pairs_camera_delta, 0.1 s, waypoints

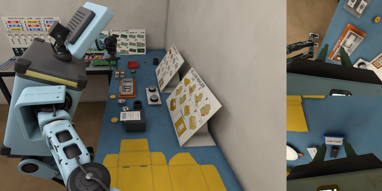R 153 506 408, -2 90 43, 95 -12 30, 53. L -230 -211 1289, 0 83 55, 95 -17 26, 38. Base. Camera 700, 1 -84 -55

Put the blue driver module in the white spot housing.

R: position x=-1 y=+2 z=-1 rotation rx=+2.2 ry=-17.7 rz=-8.8 grip=-4 | L: position x=+0 y=+1 z=-1 rotation rx=-0.1 ry=+0.1 rz=-0.2 | base forward=+0 left=+0 turn_left=+0.0
